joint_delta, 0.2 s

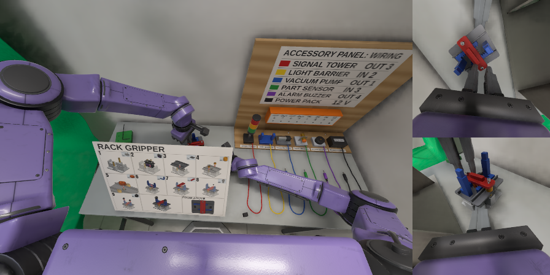R joints 33 44 103 107 -161 -14 -147, 454 15 870, 47 77 -42, 85 -52 0, 0. L joints 110 21 46 98 90 62 -74, 481 96 925, 0 0 -100, -85 52 0, 18. Torso joints 836. Base. Head 1 58. Camera 119 2 1539, 54 1 -84, 3 -100 0

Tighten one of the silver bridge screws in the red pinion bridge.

R505500495498505495501501 L512498489511511489771501 T498 B500500500
